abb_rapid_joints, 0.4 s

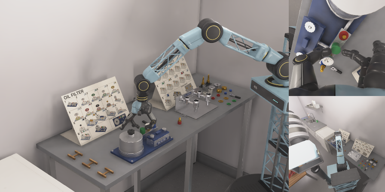R joints 8 58 2 74 -2 48 24, 872 -95 78, 0 1 -100, 87 -49 -1, 28, tips 0 -27 160, 30 112 167, 0 24 161, -30 112 167. Torso joints 609. Base. Camera 1492 1868 1209, -28 -87 -41, -95 30 1
MoveAbsJ [8.2,58.4,2.4,74.0,-2.1,47.9,24.0], vmax, fine, tool0;
g_MoveTo 28.3;
Set_thumb [0.0,-27.5,160.0];
Set_index [30.3,112.1,166.7];
Set_middle [0.0,24.1,161.0];
Set_ring [-30.3,112.0,166.7];
Set_torso [609.3];
Set_base [0.0,0.0,0.0];

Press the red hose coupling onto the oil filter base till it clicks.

MoveAbsJ [9.8,51.9,2.2,82.4,-1.6,46.3,23.6], vmax, fine, tool0;
g_MoveTo 41.6;
Set_thumb [0.0,-33.9,157.2];
Set_index [30.3,123.7,157.8];
Set_middle [0.0,31.2,160.8];
Set_ring [-30.3,124.1,157.2];
Set_base [-0.1,0.0,0.0];
